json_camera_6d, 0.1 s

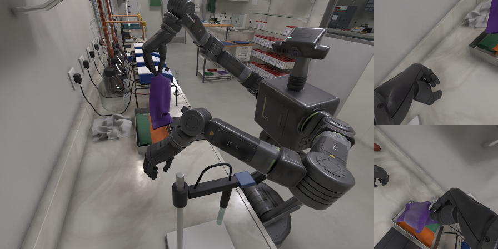R -112 -197 659, -2 82 58, -92 22 -33, 0, tips 16 37 126, 21 53 126, 3 49 127, -12 47 122, -28 49 109. L -87 144 583, -4 82 58, 99 -3 10, 15, tips 15 -32 124, 21 -62 125, 4 -62 125, -13 -63 122, -27 -65 110. Base. Camera 547, 2 -82 -57
{"right": {"position": [-0.112, -0.197, 0.659], "rotation": [0.396, 0.538, -0.744, -0.918, 0.215, -0.333], "gripper": 0.000, "thumb": [0.016, 0.037, 0.126], "index": [0.021, 0.053, 0.126], "middle": [0.003, 0.049, 0.127], "ring": [-0.012, 0.047, 0.122], "little": [-0.028, 0.049, 0.109]}, "left": {"position": [-0.087, 0.144, 0.583], "rotation": [-0.096, -0.577, 0.811, 0.995, -0.026, 0.100], "gripper": 0.015, "thumb": [0.015, -0.032, 0.124], "index": [0.021, -0.062, 0.125], "middle": [0.004, -0.062, 0.125], "ring": [-0.013, -0.063, 0.122], "little": [-0.027, -0.065, 0.110]}, "base": [0.000, 0.000, 0.000]}

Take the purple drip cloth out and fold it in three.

{"right": {"position": [-0.112, -0.197, 0.659], "rotation": [0.396, 0.538, -0.744, -0.918, 0.215, -0.333], "gripper": 0.000, "thumb": [0.016, 0.054, 0.120], "index": [0.020, 0.044, 0.123], "middle": [0.004, 0.043, 0.124], "ring": [-0.012, 0.048, 0.122], "little": [-0.028, 0.050, 0.109]}, "left": {"position": [-0.087, 0.144, 0.583], "rotation": [-0.096, -0.577, 0.811, 0.995, -0.026, 0.100], "gripper": 0.015, "thumb": [0.015, -0.031, 0.124], "index": [0.021, -0.062, 0.125], "middle": [0.004, -0.062, 0.125], "ring": [-0.013, -0.063, 0.122], "little": [-0.027, -0.065, 0.110]}, "base": [0.000, 0.000, 0.000]}
